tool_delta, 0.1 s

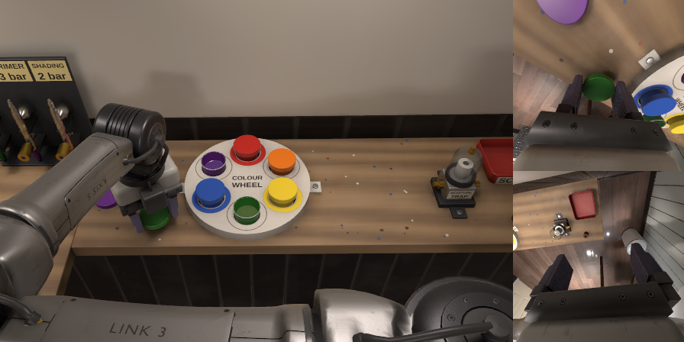R 495 327 545, 0 100 0, 100 0 4, 94. L -174 604 451, 0 100 0, 87 0 50, 48. Base. Camera 637, -1 75 66, 100 1 0

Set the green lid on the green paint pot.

R500500500 L490518470500504500498
